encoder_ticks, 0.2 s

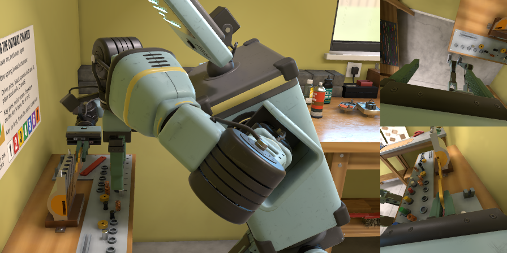R joints 105 63 -97 94 -25 54 -93, 501 -216 54, 0 91 -42, 100 -1 0, 6. L joints 155 67 -94 124 120 -107 61, 352 306 267, 1 0 -100, 0 -100 0, 110. Torso joints 408. Base. Camera 310 1020 608, -12 -93 -34, -99 11 4
3242,2765,944,3114,1758,2664,987,6,3812,2810,978,3457,3418,831,2741,110,408,0,0,2048

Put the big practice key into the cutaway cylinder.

3241,2755,946,3126,1754,2645,997,0,3812,2811,978,3457,3417,831,2741,110,408,0,0,2048
